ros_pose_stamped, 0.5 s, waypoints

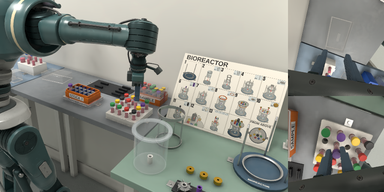R 367 -385 93, 0 1 -100, -87 -50 0, 19. L 467 216 202, 0 0 -100, -99 -16 0, 40. Base. Camera -475 -871 578, 79 42 -44, 49 -87 5
right_pose: {position: {x: 0.3671, y: -0.3850, z: 0.0926}, orientation: {x: -0.865, y: 0.502, z: 0.002, w: 0.003}}
right_gripper: {position: 0.0191}
left_pose: {position: {x: 0.4671, y: 0.2159, z: 0.2019}, orientation: {x: -0.762, y: 0.647, z: 0.000, w: 0.000}}
left_gripper: {position: 0.0396}
base: {forward: 0.0000, left: 0.0000, turn_left: 0.000}

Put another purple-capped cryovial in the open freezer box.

right_pose: {position: {x: 0.3640, y: -0.3221, z: 0.1487}, orientation: {x: -0.878, y: 0.479, z: 0.000, w: 0.005}}
right_gripper: {position: 0.0152}
left_pose: {position: {x: 0.4670, y: 0.2159, z: 0.2021}, orientation: {x: -0.762, y: 0.647, z: 0.000, w: 0.000}}
base: {forward: -0.0001, left: 0.0000, turn_left: 0.000}
